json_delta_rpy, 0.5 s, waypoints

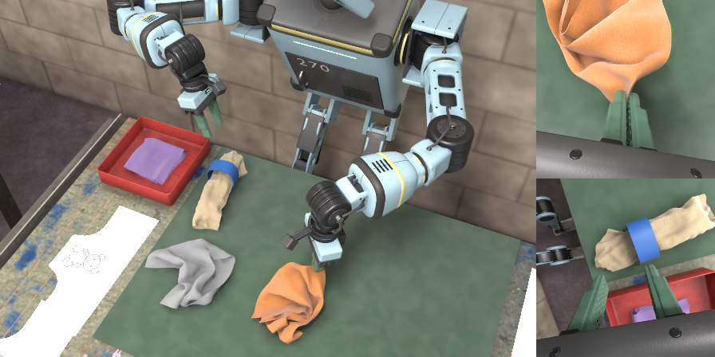R 433 -183 1015, 5 27 -96, 100 -2 5, 42. L 650 195 937, 5 -6 -100, -76 -65 0, 2. Base. Camera 1406 489 2158, -58 -31 -75, -44 90 -3

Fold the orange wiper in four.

{"right": {"position": {"x": 13.0, "y": 13.8, "z": 10.2}, "rotation": {"roll": 11.6, "pitch": 2.2, "yaw": 0.6}, "grip": 0.45}, "left": {"position": {"x": -17.0, "y": -0.9, "z": 83.5}, "rotation": {"roll": -5.6, "pitch": -4.1, "yaw": -12.2}, "grip": 0.00}, "base": {"forward": 0.0, "left": 0.1, "turn_left": 0.0}}
